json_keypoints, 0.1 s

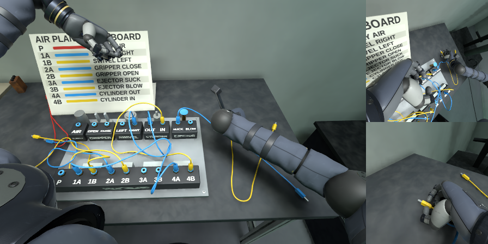R 642 93 -13, 41 41 -81, 71 -71 0, 4, tips 17 32 106, 18 59 108, 7 44 74, -10 40 66, -21 39 59. L 444 402 277, -35 -82 -45, -81 3 58, 13, tips 17 -27 107, 17 -67 107, 7 -43 74, -10 -40 66, -21 -39 60. Base. Head 26 49. Camera 119 34 525, 59 29 -75, 44 -90 0
{"right": {"points": [592.1, 43.8, 84.7, 633.1, 101.4, -13.0, 650.4, 84.2, -12.9], "thumb": [17.3, 32.2, 106.2], "index": [18.1, 59.4, 107.9], "middle": [6.5, 43.7, 73.9], "ring": [-9.9, 40.2, 66.2], "little": [-20.5, 39.2, 59.3]}, "left": {"points": [485.4, 501.3, 330.2, 430.1, 402.9, 286.3, 457.0, 401.9, 267.2], "thumb": [17.1, -27.0, 106.6], "index": [17.3, -66.7, 107.5], "middle": [6.6, -43.2, 74.1], "ring": [-10.1, -40.1, 65.9], "little": [-21.1, -39.3, 59.8]}, "base": [0.0, 0.0, 0.000], "head": [0.452, 0.852]}

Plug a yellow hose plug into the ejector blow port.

{"right": {"points": [592.0, 43.1, 80.0, 634.6, 100.4, -17.0, 649.2, 85.8, -17.0], "thumb": [17.3, 34.0, 106.2], "index": [18.0, 55.7, 107.8], "middle": [6.5, 43.8, 74.1], "ring": [-10.1, 40.2, 65.9], "little": [-20.9, 39.6, 59.5]}, "left": {"points": [486.5, 501.4, 329.8, 430.9, 402.9, 286.2, 458.2, 401.9, 266.7], "thumb": [16.9, -26.9, 106.6], "index": [17.5, -67.0, 107.2], "middle": [6.6, -43.6, 73.5], "ring": [-10.2, -40.2, 66.4], "little": [-20.8, -39.3, 59.9]}, "base": [0.1, 0.0, 0.000]}
